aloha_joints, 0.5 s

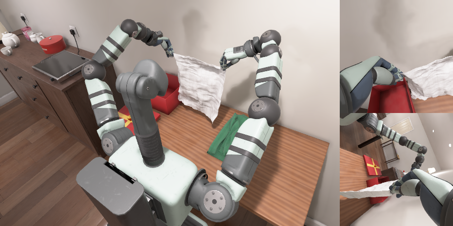R joints 122 8 67 33 0 -92 -92, 552 11 352, 11 43 -90, -50 80 32, 0, tips 11 39 105, 18 41 105, 4 43 107, -10 38 103. L joints 152 45 59 74 70 -28 -31, 551 291 354, 11 -46 -88, -97 -24 0, 0, tips 14 -38 104, 18 -44 106, 4 -38 105, -10 -38 103. Torso joints 582. Base. Camera -204 -329 863, 54 50 -67, 59 -80 -11
[2.654, 0.790, 1.036, 1.299, 1.215, -0.487, -0.547, 0.00, 0.014, -0.038, 0.104, 0.018, -0.044, 0.106, 0.004, -0.038, 0.105, -0.010, -0.038, 0.103, 2.136, 0.134, 1.161, 0.575, 0.007, -1.601, -1.605, 0.00, 0.011, 0.039, 0.105, 0.018, 0.041, 0.105, 0.004, 0.043, 0.107, -0.010, 0.038, 0.103, 0.582, 0.000, 0.000, 0.000]

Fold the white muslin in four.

[2.615, 0.851, 1.042, 1.397, 1.162, -0.420, -0.504, 0.00, 0.017, -0.067, 0.087, 0.016, -0.024, 0.096, 0.004, -0.028, 0.100, -0.010, -0.038, 0.103, 2.113, 0.184, 1.131, 0.689, -0.024, -1.523, -1.625, 0.00, 0.018, 0.071, 0.086, 0.016, 0.022, 0.095, 0.004, 0.029, 0.100, -0.010, 0.039, 0.102, 0.582, 0.000, 0.000, 0.000]
